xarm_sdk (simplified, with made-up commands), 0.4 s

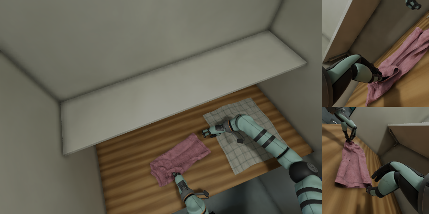R 573 -268 86, 15 28 -95, 46 83 31, 25, tips 13 21 104, 18 58 105, 3 58 105. L 486 -16 49, 53 5 -85, -84 -8 -53, 0, tips 13 -33 106, 18 -42 106, 4 -39 106. Base. Camera 333 36 1003, 50 -15 -85, -45 -88 -11
right.set_servo_cartesian([573.4, -268.5, 86.3, 161.8, -0.3, 151.3])
right.set_gripper_position(262)
right.move_thumb(12.8, 20.5, 104.1)
right.move_index(17.7, 57.9, 105.3)
right.move_middle(3.2, 58.1, 104.9)
left.set_servo_cartesian([486.2, -15.9, 49.5, -147.9, 0.1, -84.6])
left.set_gripper_position(0)
left.move_thumb(12.6, -33.1, 105.6)
left.move_index(18.3, -42.0, 105.5)
left.move_middle(4.4, -39.4, 106.1)
base.move(0.0, 0.0, 0.0)

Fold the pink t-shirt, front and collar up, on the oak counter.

right.set_servo_cartesian([573.4, -268.7, 86.2, 161.8, -0.3, 151.3])
right.set_gripper_position(260)
right.move_thumb(12.8, 20.6, 104.1)
right.move_index(17.8, 57.7, 105.2)
right.move_middle(3.4, 58.6, 105.0)
left.set_servo_cartesian([500.1, -14.6, 64.1, -156.0, 0.1, -85.6])
left.move_thumb(17.7, -72.1, 82.9)
left.move_index(14.8, -17.1, 91.4)
left.move_middle(5.1, -26.2, 97.7)
